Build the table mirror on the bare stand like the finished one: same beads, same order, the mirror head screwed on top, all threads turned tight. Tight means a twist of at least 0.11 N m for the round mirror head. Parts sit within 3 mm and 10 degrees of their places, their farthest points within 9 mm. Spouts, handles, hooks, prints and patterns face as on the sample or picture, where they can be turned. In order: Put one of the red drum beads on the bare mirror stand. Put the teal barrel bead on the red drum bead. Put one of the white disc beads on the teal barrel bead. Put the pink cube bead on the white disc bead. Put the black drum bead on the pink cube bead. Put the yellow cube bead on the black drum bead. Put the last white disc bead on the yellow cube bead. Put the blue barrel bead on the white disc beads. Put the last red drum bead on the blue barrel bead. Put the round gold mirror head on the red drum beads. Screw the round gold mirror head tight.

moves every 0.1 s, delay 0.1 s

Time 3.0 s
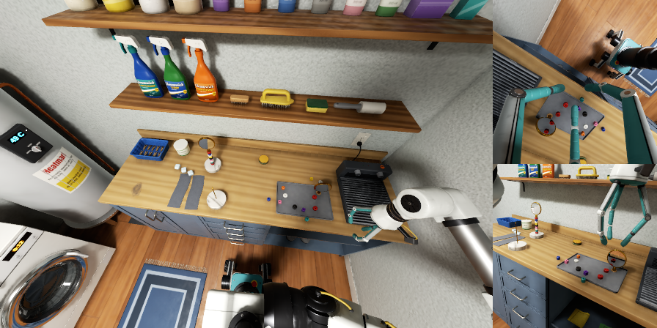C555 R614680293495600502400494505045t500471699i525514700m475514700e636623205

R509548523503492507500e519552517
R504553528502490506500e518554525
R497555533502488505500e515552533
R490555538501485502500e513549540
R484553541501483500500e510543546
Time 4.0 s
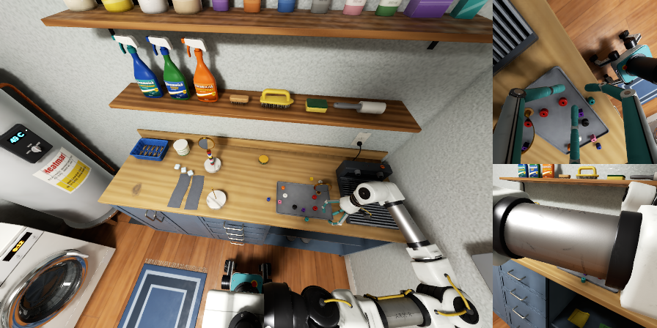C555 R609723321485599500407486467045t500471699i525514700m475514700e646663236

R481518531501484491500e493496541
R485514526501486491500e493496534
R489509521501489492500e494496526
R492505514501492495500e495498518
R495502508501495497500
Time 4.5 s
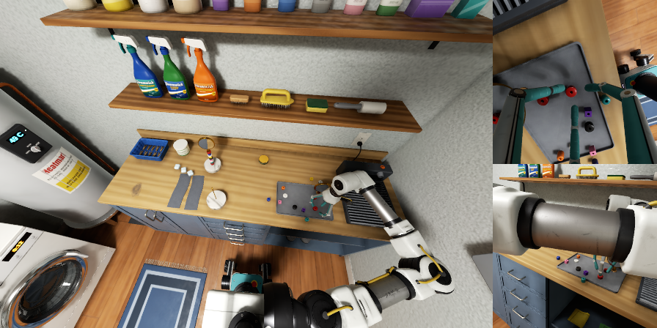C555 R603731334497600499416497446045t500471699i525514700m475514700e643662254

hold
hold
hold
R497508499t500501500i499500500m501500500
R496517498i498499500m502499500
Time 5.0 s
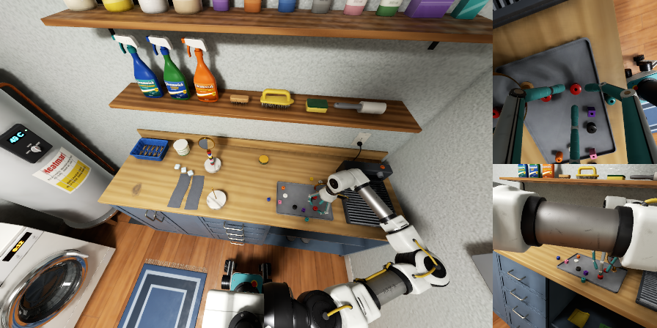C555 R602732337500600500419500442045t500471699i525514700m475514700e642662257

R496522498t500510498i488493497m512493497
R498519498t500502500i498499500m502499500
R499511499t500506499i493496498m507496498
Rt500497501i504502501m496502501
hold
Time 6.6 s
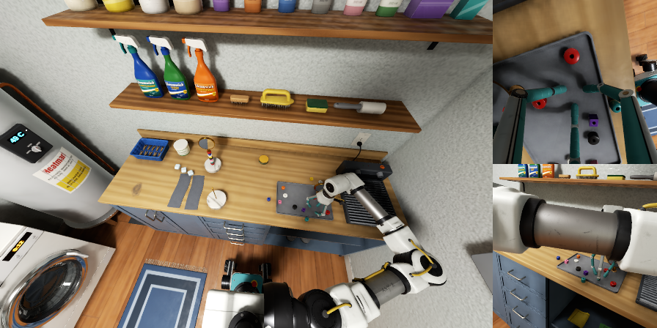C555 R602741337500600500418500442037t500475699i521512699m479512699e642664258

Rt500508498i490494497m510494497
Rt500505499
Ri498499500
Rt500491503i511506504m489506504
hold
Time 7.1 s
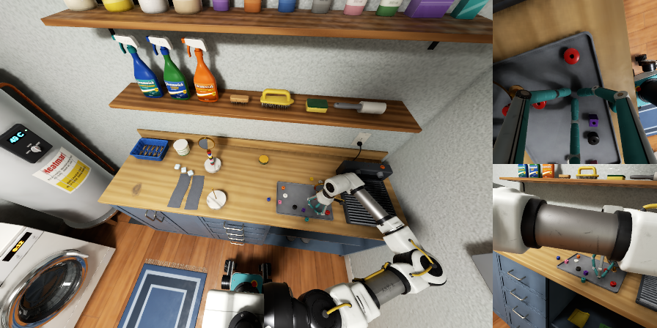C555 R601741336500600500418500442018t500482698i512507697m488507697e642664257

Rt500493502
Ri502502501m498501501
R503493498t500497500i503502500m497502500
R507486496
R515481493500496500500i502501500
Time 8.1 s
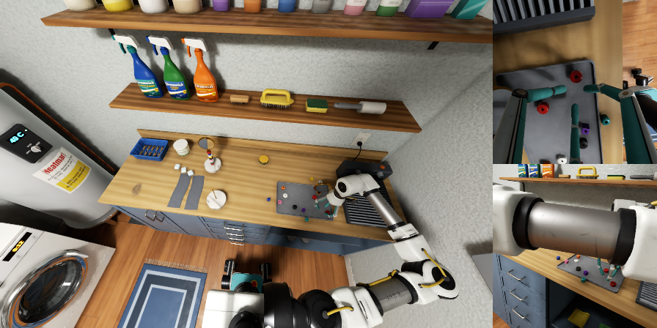C555 R612734332499600500430500428038t500475700i522513700m478513700e644662250

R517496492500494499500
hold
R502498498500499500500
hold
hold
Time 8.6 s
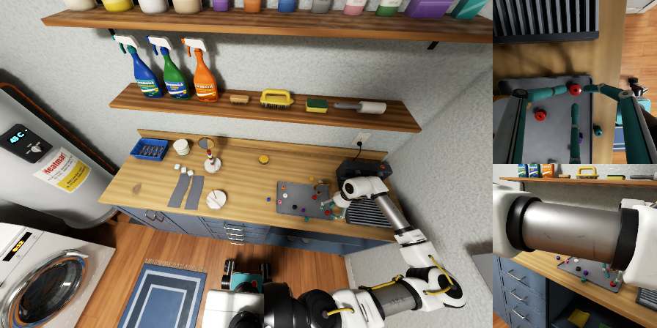C555 R618733330500600500436500423038t500475700i522513700m478513700e645662245

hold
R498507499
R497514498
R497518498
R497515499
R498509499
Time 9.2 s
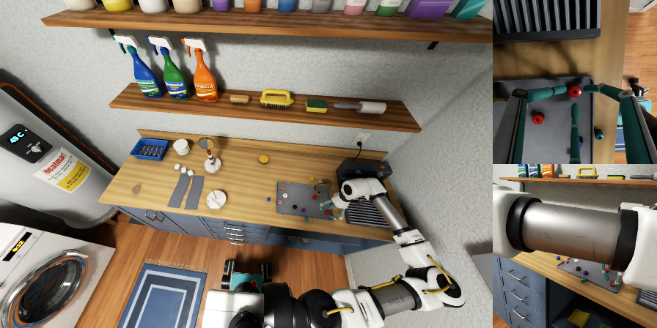C555 R618737330500600500436500423038t500475700i522513700m478513700e645662245

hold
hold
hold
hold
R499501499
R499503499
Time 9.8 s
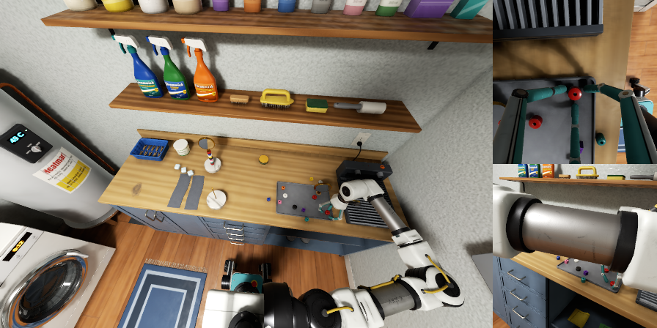C555 R618740330500600500436500423038t500475700i522513700m478513700e645663245

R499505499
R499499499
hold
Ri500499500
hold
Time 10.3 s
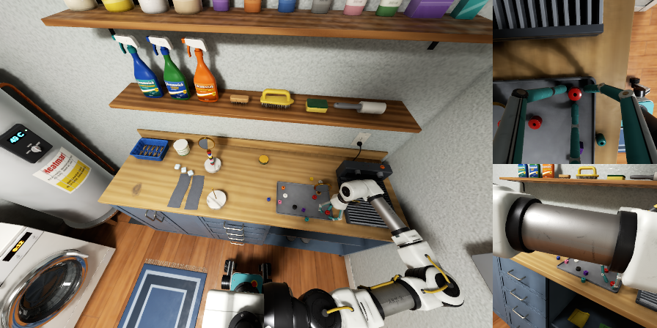C555 R618741330500600500436500423038t500475700i522513699m478513699e645663245

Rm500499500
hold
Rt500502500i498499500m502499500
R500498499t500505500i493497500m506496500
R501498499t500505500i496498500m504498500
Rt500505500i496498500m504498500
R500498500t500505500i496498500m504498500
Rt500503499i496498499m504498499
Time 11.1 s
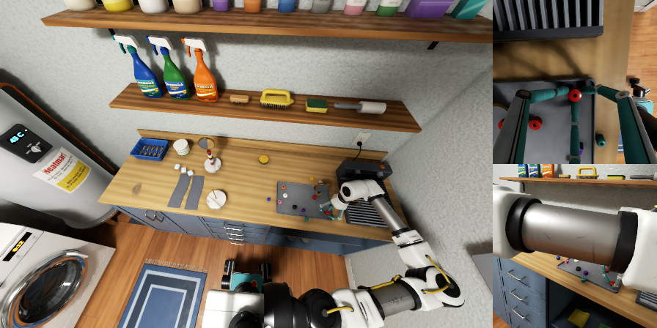C555 R618740330500600500436500423026t500481700i517510699m483510699e645663245

Rt500509497i488493496m512493496
Rt500515494i481488492m519489492
R499497499t500516495i480488492m520489492
R496488499
R492476500t500514496i480487492
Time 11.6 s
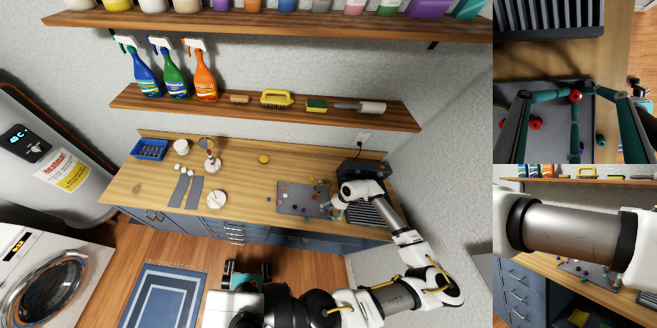C555 R618740330500600500436500423020t500484698i515509699m486508699e645663245

R480464501500501500500i479487491
R466459503500502500500
R452461505500503500500
R442466507500503500500
R436472507500503500500
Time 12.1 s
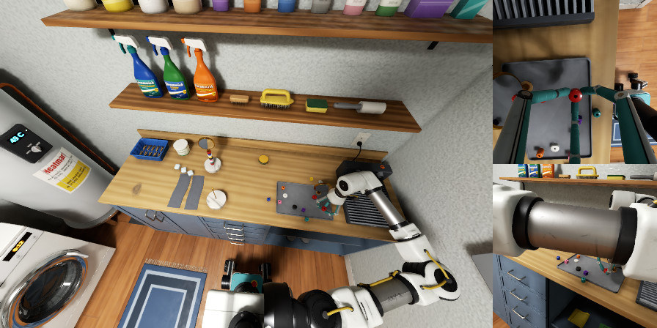C555 R606726332500600500434500425020t500484698i515509699m486508699e644662250

R433476507500503500500e487496541
R432479507500503500500e485495542
R432480507500503500500e480494547
R432480507500503500500e478495547
R432481507499503500500e474495549
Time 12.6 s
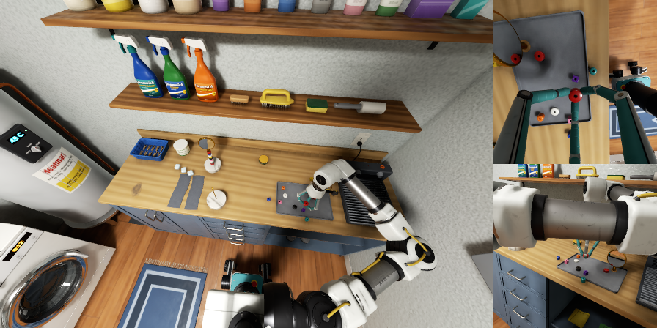C555 R578716335500600500431501428020t500484698i515509699m486508699e638660268

R432480507500503501500e470492548
R432480507500503501500
R432480507500503501500
R432480507500503500500m520491492
R431480508500503500500e457482543
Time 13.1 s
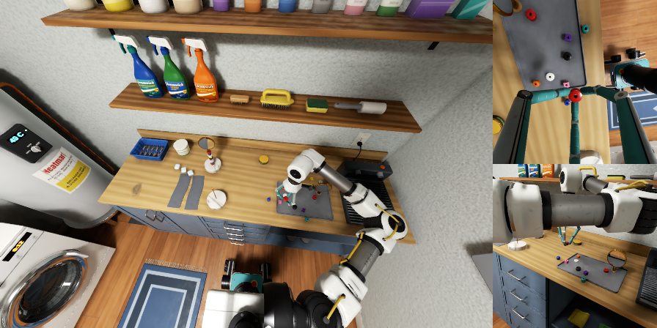C555 R550709338500600500428500431020t500484698i515509699m486508699e624656290

R431480507500503500500e455475539
R432480507500503501500e453474535
R432480507501503501500e451481533
R433480507501503501500e448485531
R432480507501503500500e444486529
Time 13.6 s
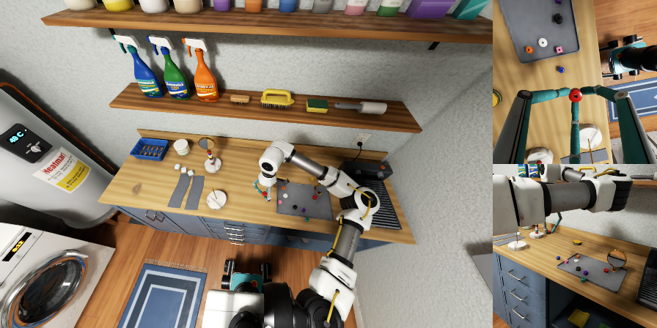C555 R521700341500600500425500434020t500484698i515509699m486508699e604647307

R432480507500503500500e443485525
R432480506500503500500e442479520
R432481507500503501500
R432480507501503501500e439475511
R433481507501503501500e437477508
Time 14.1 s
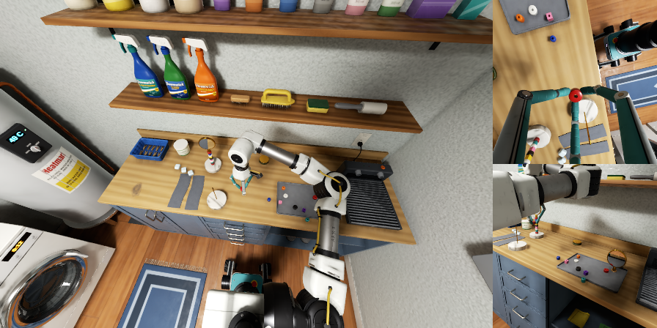C555 R490692344500600499421500438020t500484698i515509699m486508699e573637318

R434481507501503500500
R438483506501503500500
R443485506501503501500
R450489504
R458492503501502501500
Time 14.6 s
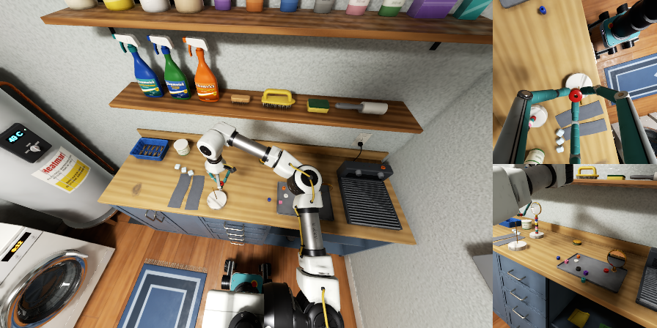C555 R467685347500600500419500441020t500484698i515509699m486508699e552631319

R468498503
R477502502
R486504501
hold
hold
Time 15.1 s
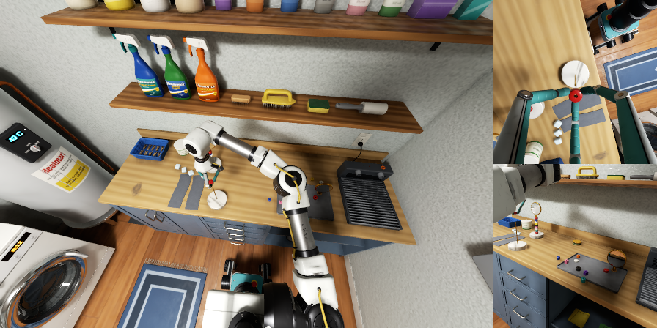C555 R456685348500600500418500442020t500484698i515509699m486508699e539630318

hold
Rt500513496
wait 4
R500508498
R501517497
R501523497
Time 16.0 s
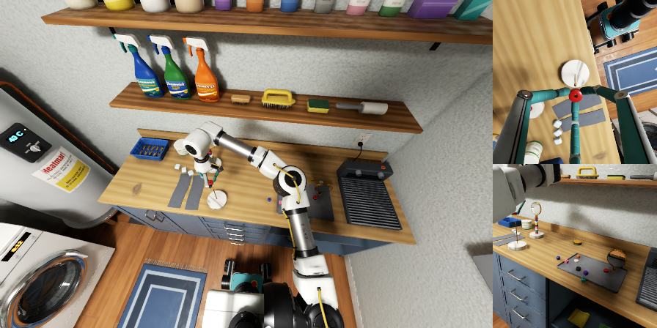C555 R456687348499600500418500442020t500484698i515509699m487508698e538630318

R501522498
R500518499
R500514499t501512496i478487490m520491493
R499508499
hold
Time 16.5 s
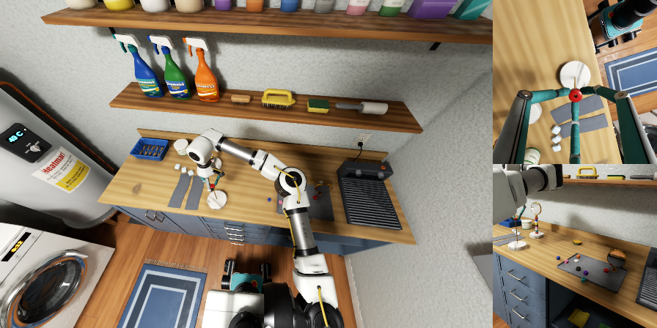C555 R456695348499600500418500442020t500484698i515509699m487508699e540635319

R499501498
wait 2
R499499499
hold
R498500500
R498502501
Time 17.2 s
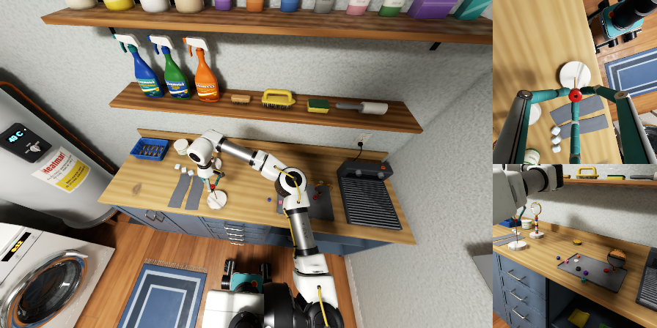C555 R456696348499600500418500442020t500484698i515509699m487508699e541636320

R498505501
R499506500
R499507499
R499506499
hold
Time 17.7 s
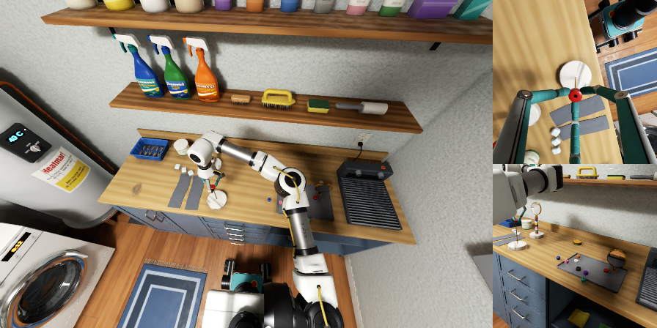C555 R456699348499600500418500442020t500484698i515509699m487508699e540637320

hold
hold
R499510499
R499521499
R500534499
R500541499
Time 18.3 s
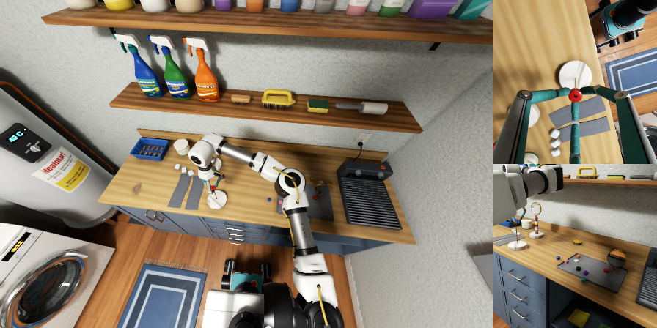C555 R456702349499600500418500442020t500484698i515509699m487508699e541639321

R499545499
R499545499
R499542499
R500538499
R500532499
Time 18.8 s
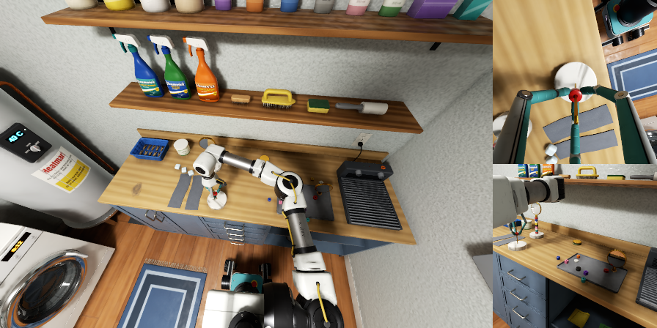C555 R456721348500600500418500442020t500484698i515509699m487508699e542648322

R499528499
R499522499
R499518499
R499510499
hold
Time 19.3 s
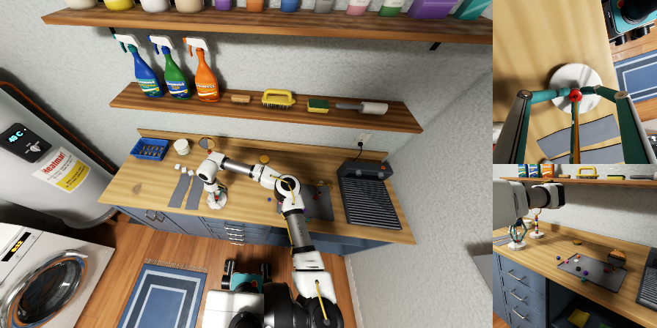C555 R456733348499600500418500442020t500484698i515509699m487509699e542655323

Rt501512497m519491493
hold
hold
Rt500506498i489494496m510496497
Rt500500499i500500501m500501500
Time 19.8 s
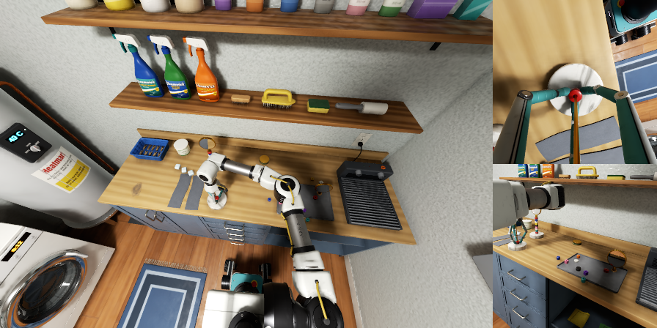C555 R456734348499600500418500442020t500484699i515508699m486508699e542655323

Rt500499500i501501500m499501500
Rt500499500i501501500m499501500
Rt500498500i501501499m499501500
Rt500497500i502501500m498501500
Rt500495500i504502500m495502500
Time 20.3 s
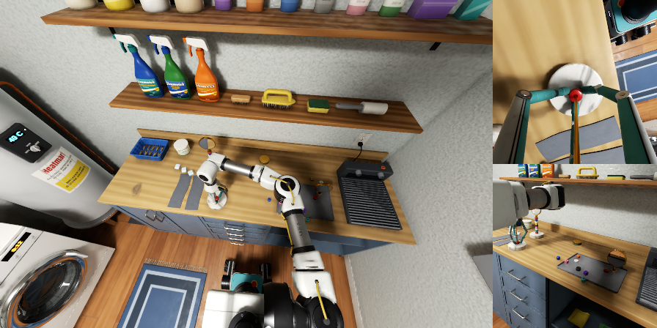C555 R456734348499600500418500442026t500481699i517510699m484510699e542655323

Rt500495500m495502500
hold
hold
R500495499t500499501
R499486499m499500500
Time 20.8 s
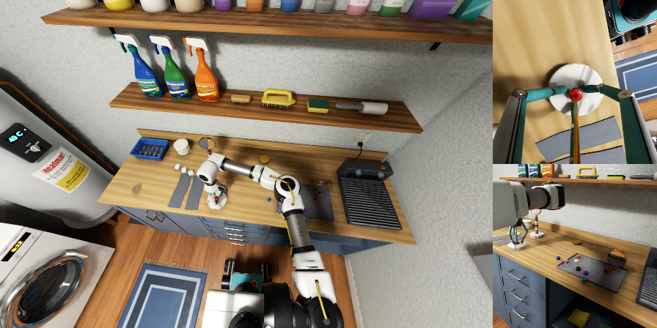C555 R456734348499600500418500442036t500475699i521512699m479512699e542655323

R499473499
R499459499500501499500
R499447499
R499437499500502499500
R500432498500502500500
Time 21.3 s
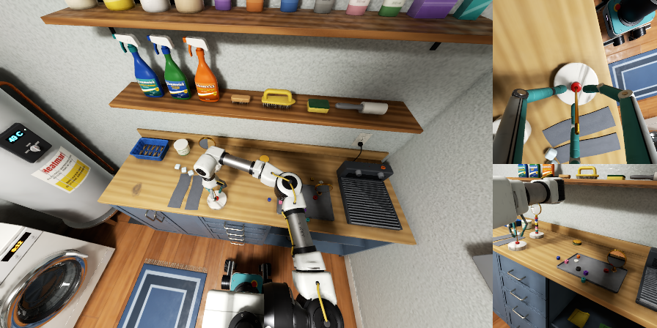C555 R456719348500600500418500443037t500475700i521512699m478512699e542649322

R501429498500502500500
R510432496500502500500
R523439493
R540455490500502500500
R554477486499502500500
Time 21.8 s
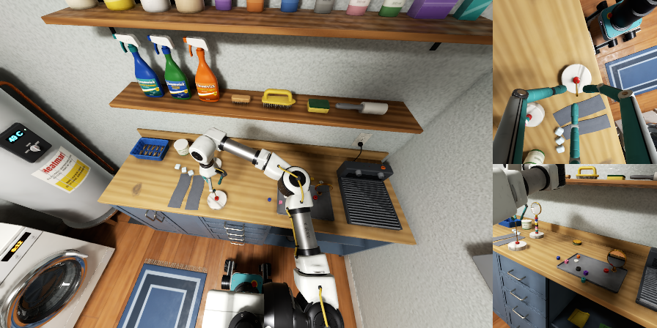C555 R463690347500600501416500446037t500475700i521512699m478512699e547632319

R563498485499502500500
R566512484499502500500
R565519484500502499500
R564523483499502499500
R564524483499502499500
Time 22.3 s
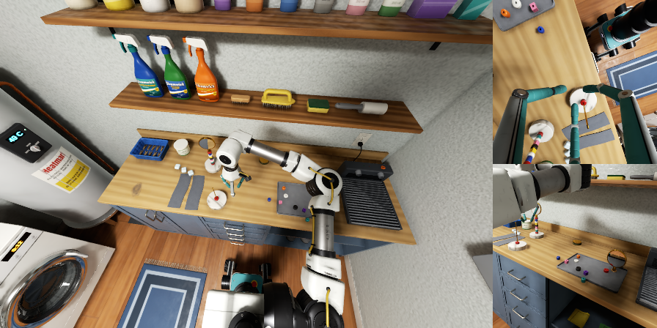C555 R488692342499600501415500448037t500475700i521512699m478512699e570634318

R564524484499502499500
R564523484500502499500
R563523484500502499500
R563523483499502500500
R564523484499502500500
